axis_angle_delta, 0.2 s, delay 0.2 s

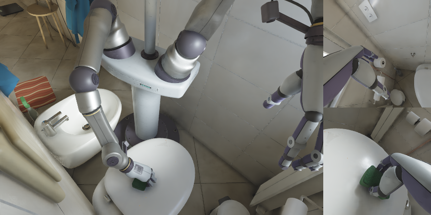R 403 230 468, 0 0 -100, -27 96 0, 47, tips 17 18 137, 25 81 138, 5 82 138, -14 80 134. L 380 518 1103, 0 0 -100, -90 -44 0, 106, tips 17 12 136, 28 -115 137, 5 -116 138, -18 -116 134. Camera 651 402 1380, -57 -26 -78, -48 87 6

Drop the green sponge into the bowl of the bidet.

right position: -0.2 2.8 3.8; rotation: 0.94 -0.14 -0.31 0.4; gripper: 3.2; thumb: -0.1 0.6 -0.1; index: 0.0 -0.2 0.0; middle: 0.0 -0.2 -0.1; ring: 0.0 -0.2 0.0
left position: 0.0 0.0 0.0
